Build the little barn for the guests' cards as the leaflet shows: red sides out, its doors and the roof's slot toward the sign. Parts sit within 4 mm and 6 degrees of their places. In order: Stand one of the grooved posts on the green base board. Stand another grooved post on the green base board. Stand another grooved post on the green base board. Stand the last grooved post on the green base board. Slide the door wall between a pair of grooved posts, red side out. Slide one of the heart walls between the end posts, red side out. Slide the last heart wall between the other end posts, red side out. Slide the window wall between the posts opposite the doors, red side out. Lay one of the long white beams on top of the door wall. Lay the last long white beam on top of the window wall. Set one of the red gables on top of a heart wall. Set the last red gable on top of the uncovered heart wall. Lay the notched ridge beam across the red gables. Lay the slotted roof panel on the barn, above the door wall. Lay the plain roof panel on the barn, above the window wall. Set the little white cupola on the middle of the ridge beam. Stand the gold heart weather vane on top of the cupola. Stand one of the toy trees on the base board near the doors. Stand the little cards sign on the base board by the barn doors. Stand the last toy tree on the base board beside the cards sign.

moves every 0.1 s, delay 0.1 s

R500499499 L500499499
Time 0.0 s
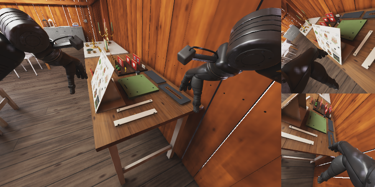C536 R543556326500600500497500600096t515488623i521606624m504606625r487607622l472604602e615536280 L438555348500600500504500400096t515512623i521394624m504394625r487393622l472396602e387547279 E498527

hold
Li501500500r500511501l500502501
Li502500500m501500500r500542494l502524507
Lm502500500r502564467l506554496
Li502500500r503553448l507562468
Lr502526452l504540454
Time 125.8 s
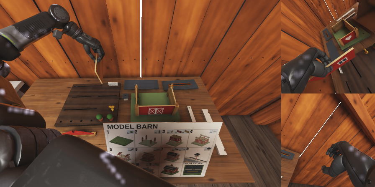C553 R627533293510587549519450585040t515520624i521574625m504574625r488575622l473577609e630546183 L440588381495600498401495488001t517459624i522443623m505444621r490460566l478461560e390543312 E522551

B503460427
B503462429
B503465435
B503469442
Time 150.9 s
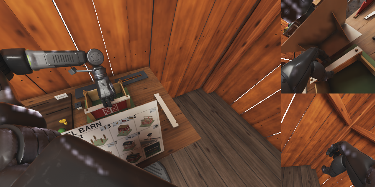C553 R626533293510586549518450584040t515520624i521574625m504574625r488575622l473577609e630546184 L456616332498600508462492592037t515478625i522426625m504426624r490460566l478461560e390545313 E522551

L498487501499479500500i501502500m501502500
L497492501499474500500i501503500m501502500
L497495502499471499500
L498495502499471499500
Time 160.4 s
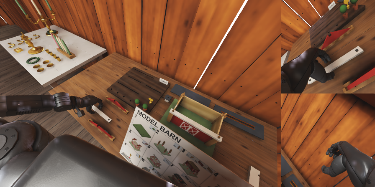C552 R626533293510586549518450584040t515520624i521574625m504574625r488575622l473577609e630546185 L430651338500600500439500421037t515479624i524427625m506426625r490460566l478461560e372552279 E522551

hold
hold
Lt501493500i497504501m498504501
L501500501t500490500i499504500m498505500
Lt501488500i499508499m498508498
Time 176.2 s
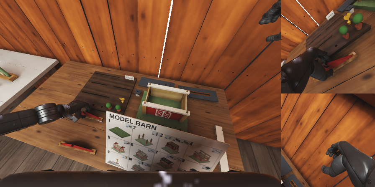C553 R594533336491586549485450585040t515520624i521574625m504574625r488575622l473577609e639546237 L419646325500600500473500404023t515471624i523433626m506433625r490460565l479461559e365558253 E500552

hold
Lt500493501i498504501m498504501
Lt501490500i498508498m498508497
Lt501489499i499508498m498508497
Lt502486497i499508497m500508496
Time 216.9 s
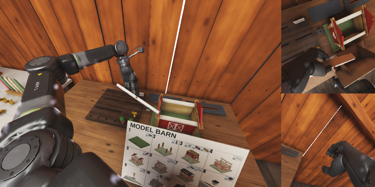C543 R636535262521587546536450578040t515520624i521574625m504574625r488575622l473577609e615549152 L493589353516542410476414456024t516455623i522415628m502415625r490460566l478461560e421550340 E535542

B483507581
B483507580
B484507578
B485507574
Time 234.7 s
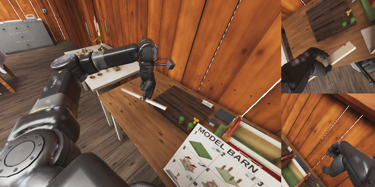C543 R636535262521586546536450578040t515520624i521574625m504574625r488575622l473577609e617549156 L505591345465579450454439435031t517454622i522407628m502409627r490460566l478461560e433551344 E535542

L500500500500500501500
hold
L500500500500500500500
B500500498
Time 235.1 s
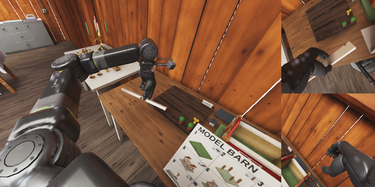C543 R636535262521586546536450578040t515520624i521574625m504574625r488575622l473577609e617549156 L505591345464579450455439435031t517454622i522407628m502409627r490460566l478461560e434551345 E535542

B502499492
L499499501 B504498482
L500499501 B506497472
B507496463
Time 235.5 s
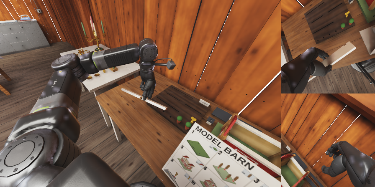C543 R636535262521586546536450578040t515520624i521574625m504574625r488575622l473577609e618549157 L505591345465579450455439435031t517454622i522407628m502409627r490460566l478461560e433551344 E535542

B509495455
B510494447
B511493440
B513493434
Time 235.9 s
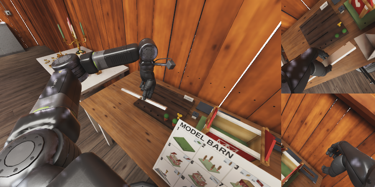C543 R636535262521586546536450578040t515520624i521574625m504574625r488575622l473577609e617549155 L505591345465579450455439435031t517454622i522407628m502409627r490460566l478461560e434551344 E535542

B514492429
B514491425
B515491422
B515491420
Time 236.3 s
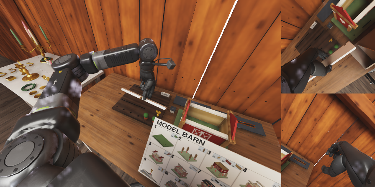C543 R636535262521586546536450578040t515520624i521574625m504574625r488575622l473577609e617549155 L505591345465579450455439435031t517454622i522407628m502409627r490460566l478461560e434551344 E535542

B516491418
B515491420
B515491421
B515491423
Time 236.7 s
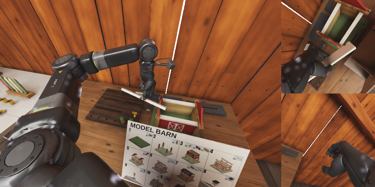C543 R636535262521587546536450578040t515520624i521574625m504574625r488575622l473577609e617549155 L505591345465579450455439435031t517454622i522407628m502409627r490460566l478461560e434551344 E535542

B514491428
B513492432
B512493437
B511494444
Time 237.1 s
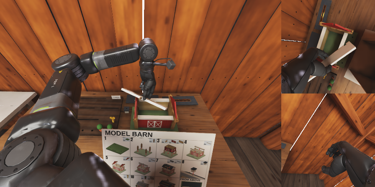C543 R636535262521586546537450578040t515520624i521574625m504574625r488575622l473577609e616549155 L505591345464579450455439435031t517454622i522407628m502409627r490460566l478461560e433551344 E535542

B509495452
B508496459
B506496468
B505497477
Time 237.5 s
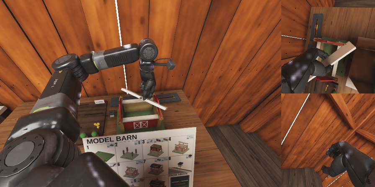C543 R636535262521586546536450578040t515520624i521574625m504574625r488575622l473577609e617549157 L505591345464579450455439435031t517454622i522407628m502409627r490460566l478461560e432551343 E535542

B503499487
hold
hold
hold
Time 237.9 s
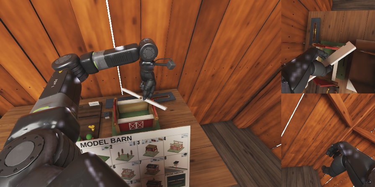C543 R636535262521586546537450578040t515520624i521574625m504574625r488575622l473577609e616549155 L505591345464579450455439435031t517454622i522407628m502409627r490460566l478461560e433551345 E535542

hold
hold
L499500502498497501500
L498500505494493503500
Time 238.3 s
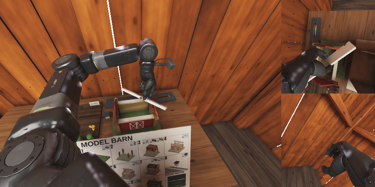C543 R636535262521586546536450578040t515520624i521574625m504574625r488575622l473577609e617549156 L505591345465579450455439435031t517454622i522407628m502409627r490460566l478461560e434551345 E535542

L495501510490487506500
L492501513486482507500
L490502515483479508500
L489502516481478507500e503497501
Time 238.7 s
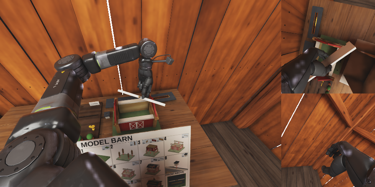C543 R636535262521586546536450578040t515520624i521574625m504574625r488575622l473577609e616549156 L503591349472565429476424440031t517454622i522407628m502409627r490460566l478461560e436552345 E535542

L488502516480477506500e500497500
L486501515480477504500e495502498
L485503514480477502500e495508499
L485504513481478501500
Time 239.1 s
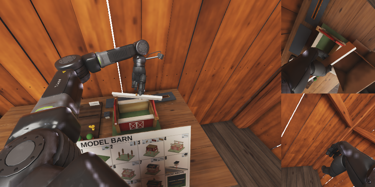C543 R636535262521586546536450578040t515520624i521574625m504574625r488575622l473577609e617550156 L499592354492544410495410457031t517454622i522407628m502409627r490460566l478461560e435553345 E535542

L487508511483481500500
L490509508487485499500
L494511505492491500500
L497510502497496500500
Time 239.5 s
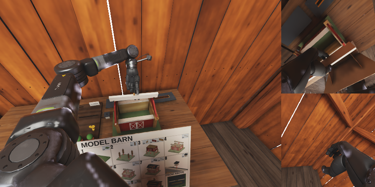C543 R636536262521586546536450578040t515520624i521574625m504574625r488575622l473577609e617549155 L495595358516522404504403478031t517454622i522407628m502409627r490460566l478461560e432557344 E535542

L499506500499499500500
hold
hold
hold
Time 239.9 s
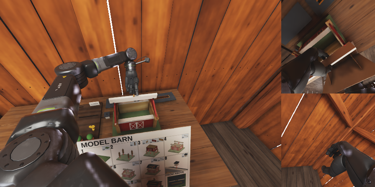C543 R636536262521586546536450578040t515520624i521574625m504574625r488575622l473577609e617549155 L495596358517521404504402479031t517454622i522407628m502409627r490460566l478461560e432558344 E535542

hold
hold
L500498499
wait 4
L500501500501500500500
L500502500501500499500
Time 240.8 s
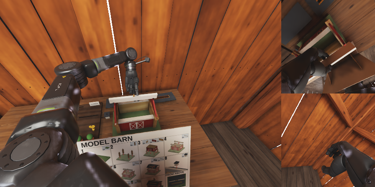C543 R636536262521586546536450578040t515520624i521574625m504574625r488575622l473577609e617549155 L495596358516522404504402479031t517454622i522407628m502409627r490460566l478461560e432558344 E535542

L500504500502500499500
L499504499502500499500
L499504499502500499500
L500504500
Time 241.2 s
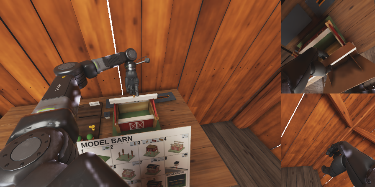C543 R636536262521586546536450578040t515520624i521574625m504574625r488575622l473577609e616549155 L495598358517523404503403477031t517454622i522407628m502409627r490460566l478461560e431558343 E535542

L500504500501500500500
L500504500
L500505500
L500504501
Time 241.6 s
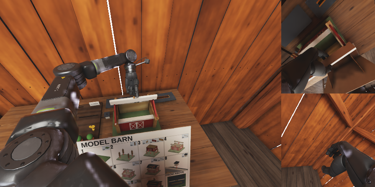C543 R636536262521586546536450578040t515520624i521574625m504574625r488575622l473577609e617549155 L495600358517525405502403475031t517454622i522407628m502409627r490460566l478461560e431559343 E535542

L500503501
L500502500
hold
L500501499499500499500
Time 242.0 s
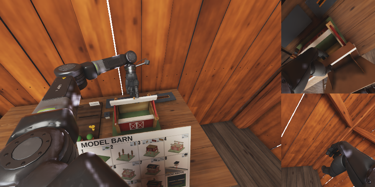C543 R636536262521586546536450578040t515520624i521574625m504574625r488575622l473577609e617549155 L495601358517525405502403475031t517454622i522407628m502409627r490460566l478461560e431560343 E535542

L499501499498500499500
L499501500497500499500
L500501501495500499500
L500502502493500499500
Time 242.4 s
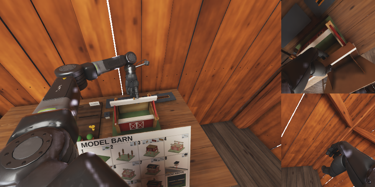C543 R636536262521586546536450578040t515520624i521574625m504574625r488575622l473577609e617549155 L495602358517522404501402478031t517454622i522407628m502409627r490460566l478461560e432561344 E535542

L499503503492500499500
L499503503492500499500
L499504503492500499500
L499504502492500498500
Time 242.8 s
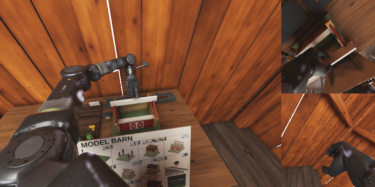C543 R636536262521586546536450578040t515520624i521574625m504574625r488575622l473577609e616549155 L495603359517512402500401488031t517454622i522407628m502409627r490460566l478461560e435563344 E535542

L499504502493500499500
L500503501496500499500
L500504500
L499504500
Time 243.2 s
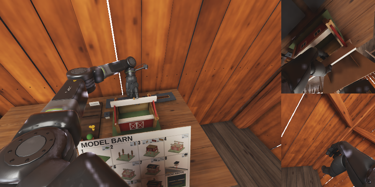C543 R636536262521586546536450578040t515520624i521574625m504574625r488575622l473577609e616549155 L495604360518503402498400497031t517454622i522407628m502409627r490460566l478461560e439565345 E535542

L499503500500500500500
L500503500
hold
hold
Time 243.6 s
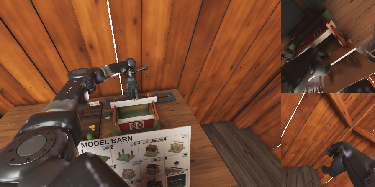C543 R636536262521586546536450578040t515520624i521574625m504574625r488575622l473577609e617549155 L495606360517502402498400497031t517454622i522407628m502409627r490460566l478461560e439566345 E535542

Lt498497498
Lt497498499
hold
Lt499497499i500501500m500503500
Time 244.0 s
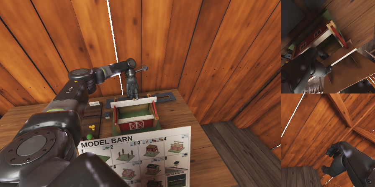C543 R636536262521587546536450578040t515520624i521574625m504574625r488575622l473577609e616549155 L495606360518503402498400497032t516457623i522409628m502411627r490460566l478461560e439566345 E535542

Lt501498500i500498500m500498500
Lt501499499i500497500m500497500
Lt501500500i500497500m500497500
Lt500501500i500498500m500497500
